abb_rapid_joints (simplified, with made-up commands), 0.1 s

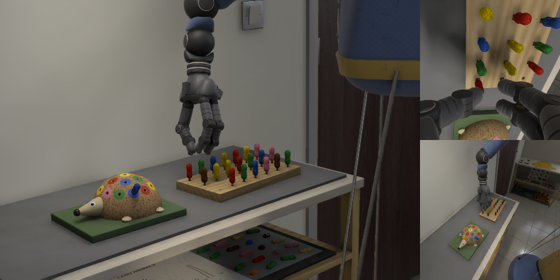R joints 91 71 -124 107 -49 11 -28, 573 -446 915, -7 37 -93, -87 43 24, 18, tips 0 -21 176, 15 20 179, -15 20 178. Torso joints 899. Base. Camera 55 1146 1357, 28 -93 -25, -96 -28 -3
MoveAbsJ [90.8,70.9,-124.1,107.2,-49.0,10.8,-27.8], v10, fine, tool0;
g_MoveTo 17.9;
Set_thumb [0.0,-20.7,176.3];
Set_index [15.2,19.9,178.5];
Set_middle [-15.2,19.5,178.1];
Set_torso [899.3];
Set_base [0.0,0.0,0.0];

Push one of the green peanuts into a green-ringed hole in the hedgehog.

MoveAbsJ [90.2,70.9,-124.7,105.7,-48.2,11.8,-29.0], v150, fine, tool0;
g_MoveTo 18.3;
Set_thumb [0.0,-20.7,176.2];
Set_index [15.2,19.5,178.5];
Set_middle [-15.2,20.3,178.1];
Set_torso [900.7];
Set_base [-0.1,0.0,0.0];
